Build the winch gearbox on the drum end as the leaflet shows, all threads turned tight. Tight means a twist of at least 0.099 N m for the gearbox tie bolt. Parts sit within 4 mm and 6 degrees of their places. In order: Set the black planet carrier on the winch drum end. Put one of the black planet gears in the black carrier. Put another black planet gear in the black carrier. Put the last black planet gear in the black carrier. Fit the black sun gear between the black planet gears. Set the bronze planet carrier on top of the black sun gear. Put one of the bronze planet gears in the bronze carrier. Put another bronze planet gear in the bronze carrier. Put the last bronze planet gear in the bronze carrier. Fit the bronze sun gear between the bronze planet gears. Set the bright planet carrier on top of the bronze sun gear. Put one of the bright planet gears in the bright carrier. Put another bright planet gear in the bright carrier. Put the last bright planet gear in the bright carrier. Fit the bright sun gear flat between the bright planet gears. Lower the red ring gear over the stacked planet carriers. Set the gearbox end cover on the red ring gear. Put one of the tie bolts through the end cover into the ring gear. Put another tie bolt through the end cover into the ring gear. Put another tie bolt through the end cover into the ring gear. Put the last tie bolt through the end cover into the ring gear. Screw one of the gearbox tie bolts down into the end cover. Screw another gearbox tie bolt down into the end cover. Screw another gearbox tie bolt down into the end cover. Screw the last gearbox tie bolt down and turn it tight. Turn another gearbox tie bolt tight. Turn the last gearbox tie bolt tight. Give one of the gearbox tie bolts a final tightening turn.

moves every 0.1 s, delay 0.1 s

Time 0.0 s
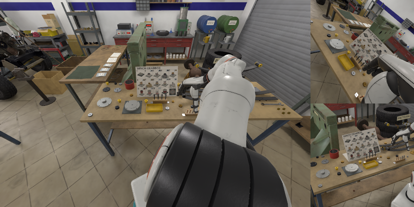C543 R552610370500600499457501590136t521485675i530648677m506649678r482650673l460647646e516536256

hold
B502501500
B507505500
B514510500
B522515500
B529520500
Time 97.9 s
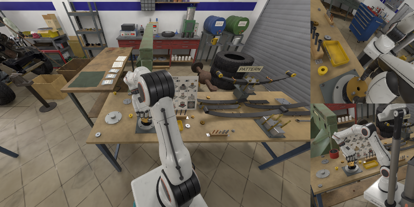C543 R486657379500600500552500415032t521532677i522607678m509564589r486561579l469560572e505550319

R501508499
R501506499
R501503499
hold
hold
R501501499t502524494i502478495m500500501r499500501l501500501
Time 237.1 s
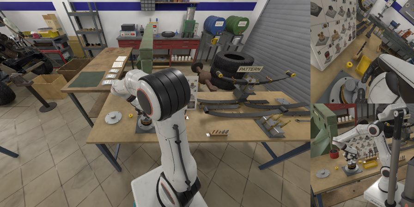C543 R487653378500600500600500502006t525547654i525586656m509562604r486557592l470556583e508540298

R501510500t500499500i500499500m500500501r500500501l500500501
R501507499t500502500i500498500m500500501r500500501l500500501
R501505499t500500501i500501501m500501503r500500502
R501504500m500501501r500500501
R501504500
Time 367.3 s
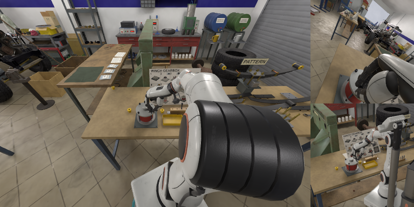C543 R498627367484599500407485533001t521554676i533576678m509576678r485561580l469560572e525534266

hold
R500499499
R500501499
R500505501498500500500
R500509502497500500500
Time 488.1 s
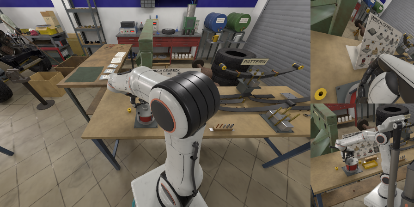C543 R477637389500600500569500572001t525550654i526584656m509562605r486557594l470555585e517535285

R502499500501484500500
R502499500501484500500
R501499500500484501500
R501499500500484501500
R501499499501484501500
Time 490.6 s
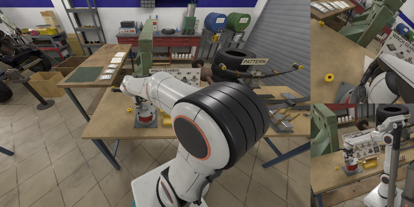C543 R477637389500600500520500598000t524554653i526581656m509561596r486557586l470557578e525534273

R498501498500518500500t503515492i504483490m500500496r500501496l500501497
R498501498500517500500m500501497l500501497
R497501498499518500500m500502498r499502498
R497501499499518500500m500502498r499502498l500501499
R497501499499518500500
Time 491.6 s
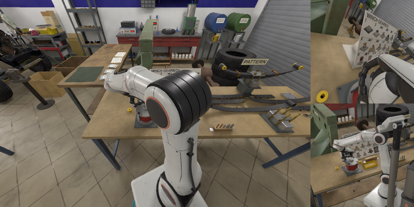C543 R475637389500600502579499561000t523558652i530572653m509564589r486561580l469559573e515536287

R506502496498519500500t505516493i502487493
R506502494499519500500i503487493
R506502493499517500500
R505502493500512500500t506517492i503487492
R505502492
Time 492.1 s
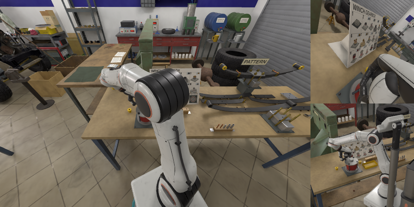C543 R475636389501600500594499535000t521558653i527571654m509564589r486561580l469559573e508539295

hold
hold
R507502492
R509502492
Rt505512494i502494495m500500503r500499502l501499502
Rt503500499i499506500m500499506r500498504l501497508
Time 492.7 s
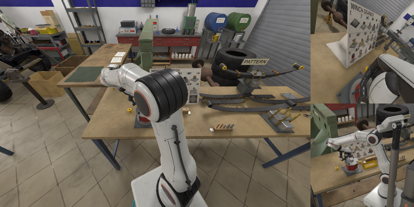C543 R475636390501600501594499533000t522557653i527571654m509564589r486561580l469559573e507539296

R508502492t503492501i498514502m500496512r500497512l501498506
Rt502492502i497515504m500498512r500497510l501498509
Ri496517505m500500505
Rt500497501i496516506m499500503r500500503
Ri496516506m499501503r500500502
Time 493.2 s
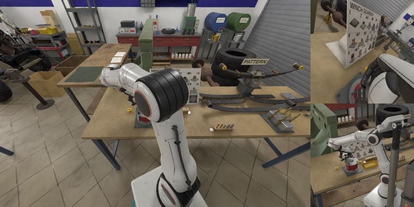C543 R476636390501600501594499533000t525549654i527578653m509561603r486557592l470556583e507539296

Ri496515506
Ri499503502
R500502501500497501500i500498501
R501501501499480501500i500497500
R502501500500462500500i500496500
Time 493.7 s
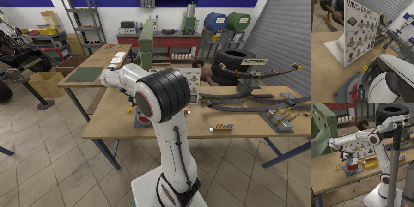C543 R476637388500600501594499534008t524547655i524591657m509562605r486557594l470555584e508539296

R503501500500454500500
R502501500501452501500i500497501
R502500500501453501500i500497501
R502500499501457501500
R501500500502472501500i500498500
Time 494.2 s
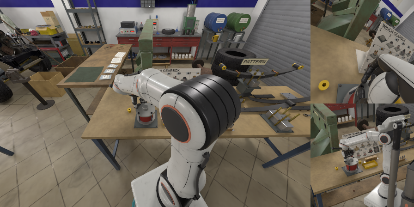C543 R477637389501600499540501591005t524548655i525586657m509562605r486557594l470556584e522534278

R501499500502489501500
hold
Rt500501500i501497499
Rt500505500i502494499
hold
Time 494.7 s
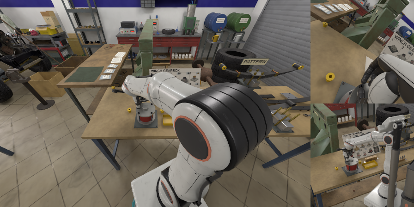C543 R477637389500600500516500599004t525548655i525585657m509562605r486557594l470556584e526534273

Rt500504500i501495500
Rt500500499i500498499
Rt501508495i500492495m500500497r500500497l500500498
Rt502515492i502486491m501499495r500500496l500500496
Rt502513494i502487493r500500496l501501496
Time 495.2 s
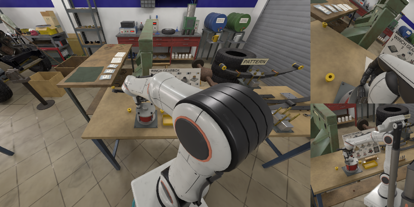C543 R477637389500600501516499599000t524551655i527580657m508562605r486557594l470555584e526534273

Rt502515494i502486493m500500495r500500496l501501496
R500500498t502515493i502485492m500500495r500500496l501501496
R499501496499501500500t503516492i503484491m500500496r500501496
R499501496499506500500t503516492m500500496r500501496l500501497
R499501496500513500500i504482490m500500496r499501496l500501497
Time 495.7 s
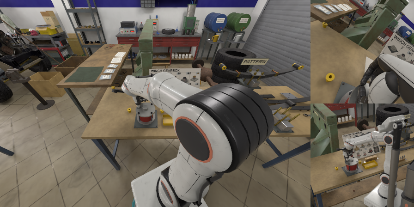C543 R477637389500600500516500599000t524553654i526580657m509562597r486557586l470557577e526534273

R499501496500517500500t504517491m500500496r499501496l500501497
R499502497500518500500i504481489m500501496l500501497
R498502497499518500500r500502498l500501498
R498502497499518500500
R498502497499518500500m500501499r500502499
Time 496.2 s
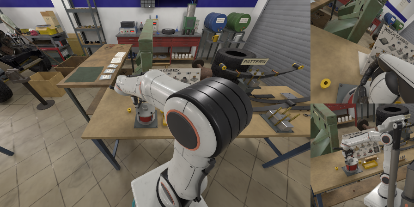C543 R476636389500600501544500590000t521553654i526580657m509563590r486559581l469559573e522534278

R498502497499519499500
R498502498499518499500
R497503498500518500500
R497503498500518500500
R497503499499518500500
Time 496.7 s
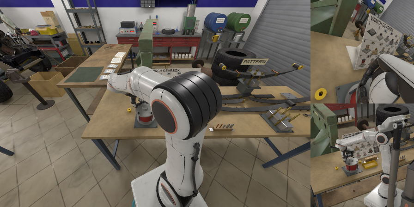C543 R476636388500600501572500570000t521554654i526579657m509564589r486560580l469559573e516535285

R496503499499517500500
R496503499499518499500
R496503499499518499500
R496503499499517500500
R497503499499512500500
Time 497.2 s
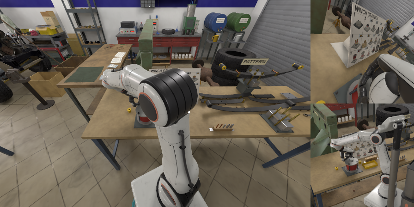C543 R476636388500600501591499542000t521554654i526580657m509564589r486560580l469559573e509538293

hold
Rt508516492r499501499
hold
hold
R499503500
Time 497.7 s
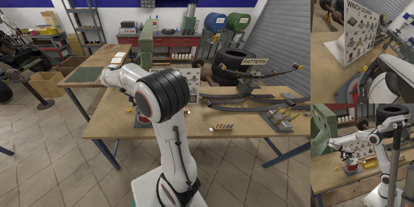C543 R476636388501600500595499532000t521554654i526580657m509564589r485561580l469559572e507539296

R501503500t507514493i503484491
Rt503506497i501493496
Rt499500500i500501500
Rt500499500
Rt500498500i500502500
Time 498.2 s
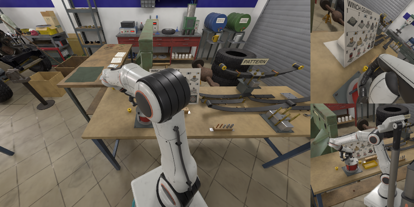C543 R476636388500600500595499533000t521554654i526580656m509564589r485561580l469559572e508539296

Rt500497500i499503500
Rt500495500i499505500
hold
Rt500498500i500505501
hold
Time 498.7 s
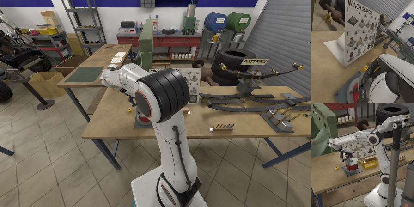C543 R476637388501600500595499532004t521549654i525584656m509564589r485561580l469559572e507539296

R501500499500499501500r501500500l499500500
R502500500500484501500i499502502
R503500500500465500500
R503499499500455500500
R502500500501453500500i500501502r499500500l501500500
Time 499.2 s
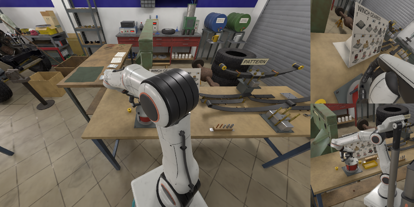C543 R477637389500600500583500555005t521548654i525586656m509564589r486561580l468559572e512537290

R502500500501453501500
R501500500501455501500
R501500500502468501500i500500501
R501499500502486501500
hold
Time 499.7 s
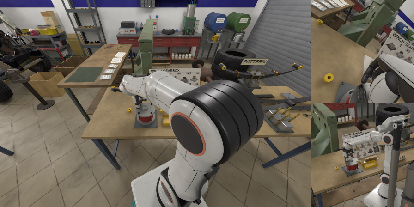C543 R477637389501600500519500598005t521548654i525586657m509564589r486561580l468559572e525534274

Rt503500501i500498500m500499504r500499503l501499503
Rt503504501i500493499m499498516r500496514l502496512
Ri501493499
Rt501504500i501494499
Rt501498500i501494499
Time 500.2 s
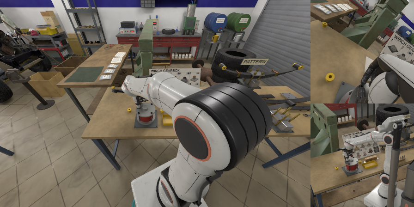C543 R477637389500600501516499599000t524551655i526581657m509561603r486557592l470555583e526533273

Rt501502498i501495497m500501500
Rt502510495i502489494m500500496r500501497l501501497
R501500499t502517492i503484490m500500495r500500496l501501496
Rt502518492i503483490m500500495r500500496
R501500499500505500500t502519491i503482489m500500495r500500496l501501496
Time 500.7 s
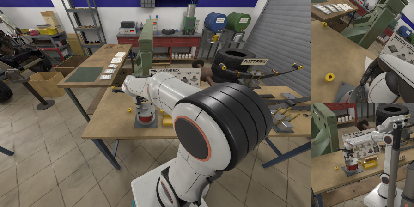C543 R477637389500600501516499599000t525552654i527579657m509561601r486557590l470556581e526534273

R501501499500512500500m500500496r500501496
R500501499500516500500i503481489m500500496r500501496l501501497
R500501499499518500500m500500496r500501496l500501497
R500501499499518500500m501500496r500501496l500501497
R500501498500518500500m500501496r500501496l500501497
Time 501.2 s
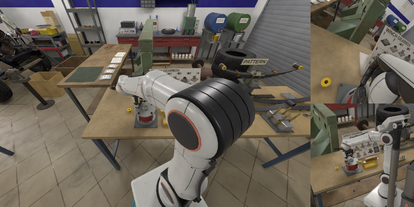C543 R477637389500600500541500591000t522552654i526579657m509562594r486558584l470558576e524534277

R500501498500517500500t506517491i504483489m500501497l500501497
R500502498499518500500t505514493i503485492m500502498r499502498
R500502499499518500500t505511495i502488494m500501500l500501500
R499502499499518499500t505508496i502491496m500500502r500501501l500499502
R498502499499518499500t504506497i501494497m500499504r500500503l501499503
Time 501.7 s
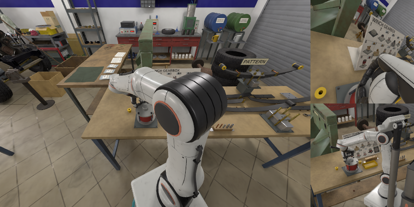C543 R477637389499600501568500573000t522552654i526578656m509563590r486560581l469559573e518535283

R498502500499518500500t504503499i500497499m500499505r500499504l501498504
R498502500499518500500m500499506r500499505l501499504
R499502501499518500500m500500505r500499504l501499503
R499502500499518500500i501496498m500500504r500499503l501499502
R499502500499517500500i501495498
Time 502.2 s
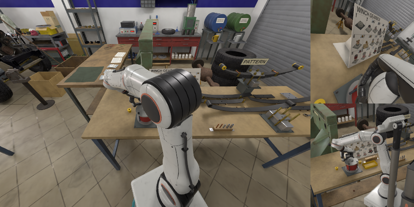C543 R477636388500600501589500546000t524552654i526579657m509562598r486559587l470557579e511537291

R499502500499513500500t501503499l500500501
hold
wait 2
Rt501501500i501497499
Rt500499500i500501500
hold
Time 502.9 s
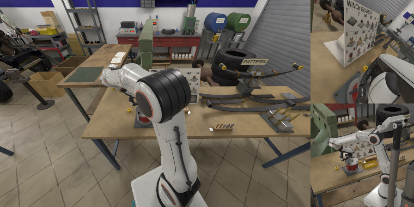C543 R476636388500600501595500532000t524552654i526579657m509562599r486558588l469556580e508539296

Rt500498500i499502500
Rt500497500i499502500
Rt500496500i499504500
Ri499505500
Rt500499500i500504501
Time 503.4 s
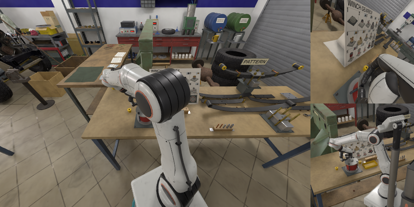C543 R476637388500600500595500532002t524548654i526582656m509562599r486558588l469556580e508539296

Rt500501500i500503501
hold
hold
R502490500i499502502
R503479498
R508472492500496500500i500501500m500500502r500500502l500500502
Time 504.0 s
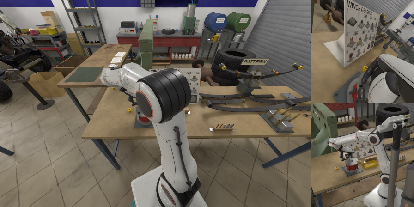C543 R476634388500600500595500532004t524549654i525586658m509562599r486558588l469556580e508539296

R516475485500491500500t500499501i500500499m500500503r500500503
R523484479500487500500i500499499m500500503r500500503l500500502
R528494474500485500500m499500503r500500503l501500502
R530499472500484499500m499500503r500499502
R530499472500483499500r500499502l501499502
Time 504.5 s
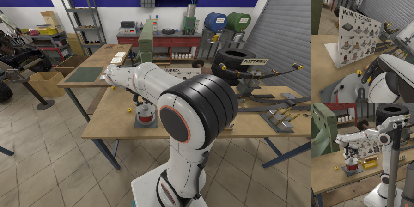C543 R487626378500600500586500552005t524548655i525586657m509561603r486558592l470556583e520534280

R528503473500484500500
R526508475500486500500
R517515483500491499500
R508518493500496499500
R502512499
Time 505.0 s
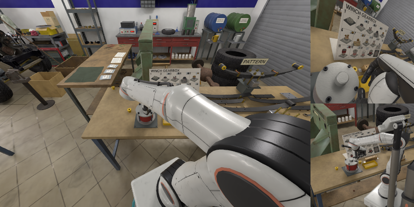C543 R499631367500600500570500571005t524548655i525586657m509561605r486557594l470555584e536535259

R501504500
hold
hold
R500500500500497500500
R500500501500494500500
R500500501500493500500
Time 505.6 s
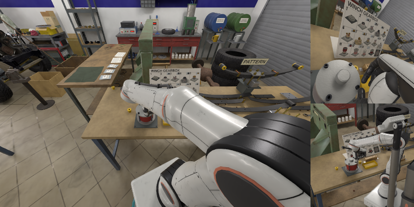C543 R499633367500600500570500572005t524548655i525586657m509561605r486557594l470555584e536535259

R500500500500492500500
R500500500501492500500
R500499501501493501500
R500500501500493501500
R501500500500493500500
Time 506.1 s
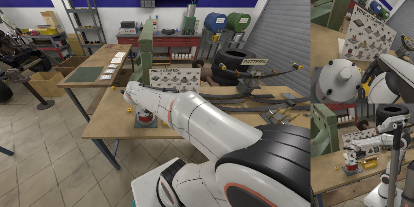C543 R499633367500600500558500582005t524548655i525586657m509561605r486557594l470555584e538536255

R500500500500493500500
R500500501501493500500
R500500501501493500500
R500500500500492500500
R500500501500492500500
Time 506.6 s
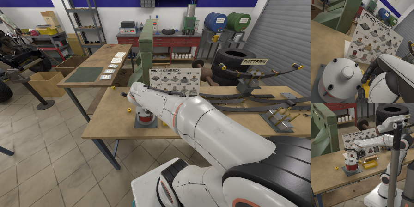C543 R499633367500600500546499589005t524548655i525586657m509561605r486557594l470555584e539537251

R500501501500493501500
R500506500500496501500
R501511500
R501509500
hold
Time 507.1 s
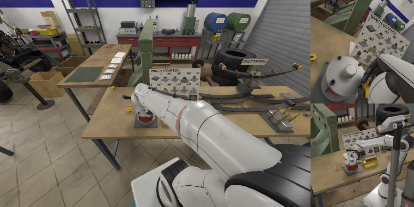C543 R499636368500600500537500593005t524548655i525586657m509561605r486557594l470555584e539537250

hold
Rt500503500i500497500
Rt500505500i500494500
hold
R500500500500499500500t500503500i501494500
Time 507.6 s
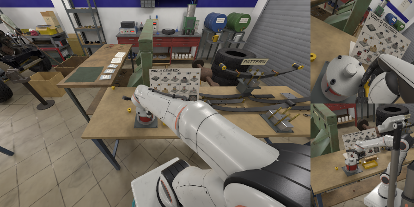C543 R499637368500600500537500593000t524551655i525583657m509561605r486557594l470555584e539537250

Rt500498500i501494500
R500501500500500500500t500501498i501497498
Rt501503498i501497497m500500499r500500498l500500498
R499501498t501505498i501496497m500500497r500501497l500501497
R498500497500501500500r500501497
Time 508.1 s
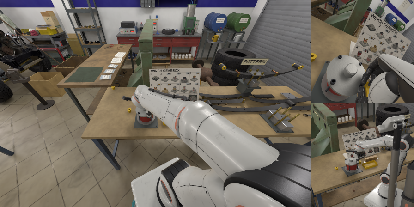C543 R499637368500600500536500593000t524552654i526580656m509561604r486557593l470555583e539537250

R498500497500508500500i500494498m500500497r500501497l500501498
R498500498500514500500i501492497
R498501499500517500500m500501498r500500498l501500498
R498501499499518500500t500503499i501491495m500501498r500500498
R498501499499518499500i501490495m500500498
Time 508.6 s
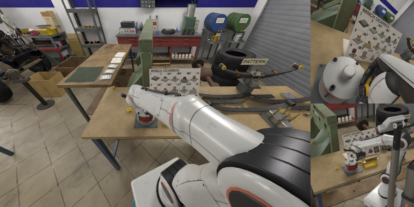C543 R498637367499600501555500584000t524554653i526581658m509562600r486558589l470556580e538536254

R498502498499518499500t501504499i502490495m500500498r499501498l500500499
R498502498500518500500i502489495
R498502498499518500500t502505498i502489494m500500498r500501498l500501499
R498502499499518500500t502506498i502488494l500501499
R498502499499518500500i502487493l501500499
